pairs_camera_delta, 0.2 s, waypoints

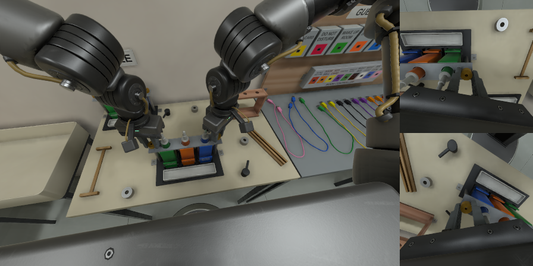R 60 9 459, 0 59 81, -66 61 -44, 24. L -159 37 439, 0 58 81, -100 -7 5, 24. Base. Camera 1316, 0 -58 -81

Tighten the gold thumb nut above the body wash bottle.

R: position x=+0 y=-1 z=-1 rotation rx=+0.0 ry=-7.0 rz=-9.7 grip=+7 | L: position x=+0 y=-1 z=-1 rotation rx=+0.0 ry=-6.7 rz=-9.3 grip=+15 | base forward=+0 left=+0 turn_left=+0.0
